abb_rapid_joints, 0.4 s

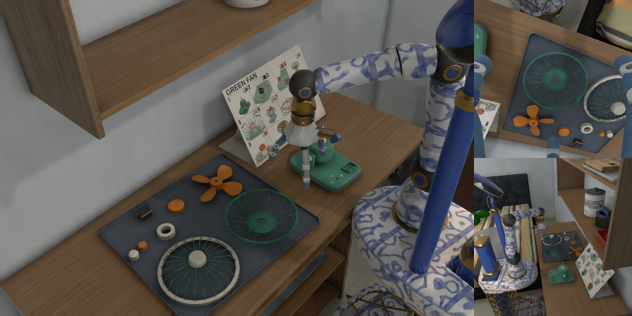R joints -2 0 50 106 0 74 -38, 279 282 283, 0 0 -100, 0 100 0, 142, tips 0 -82 147, 71 41 147, -71 41 147. Torso joints 524. Base. Camera -480 981 1190, 64 -41 -65, -58 -82 -4
MoveAbsJ [-2.1,-0.2,50.0,106.4,0.2,73.7,-38.0], vmax, fine, tool0;
g_MoveTo 142.1;
Set_thumb [0.0,-81.8,146.7];
Set_index [70.7,40.8,146.7];
Set_middle [-70.7,40.8,146.7];
Set_torso [523.8];
Set_base [0.0,0.0,0.0];

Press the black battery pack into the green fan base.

MoveAbsJ [-2.1,-0.2,50.0,106.4,0.1,73.7,-38.0], vmax, fine, tool0;
Set_base [10.1,70.9,0.0];
